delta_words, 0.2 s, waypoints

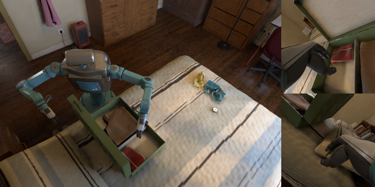R -579 1282 685, 10 99 -10, 70 -14 -70, 33, tips 15 22 125, 21 71 126, 4 71 126. L 79 1223 576, -2 99 -16, 11 16 98, 43, tips 15 -18 124, 21 -76 125, 4 -76 125. Base. Camera 1409, 6 79 61, 100 -7 0

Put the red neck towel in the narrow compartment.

R down 1 near 1 tipaway 0 close 1t500500500i500500500m500500500 L right 10 down 20 near 20 cw 7 close 1t500500500i500500500m500500500 B500500500
